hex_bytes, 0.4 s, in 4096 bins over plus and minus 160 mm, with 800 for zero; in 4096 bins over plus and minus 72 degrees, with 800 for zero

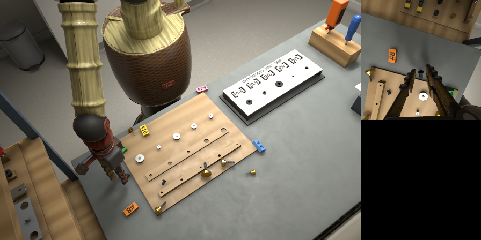R -277 841 391, -2 100 -3, -78 0 62, 30. Base. Camera 891, -8 81 58, 100 9 0

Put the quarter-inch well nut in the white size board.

7F37F47FF800800800C67800800800
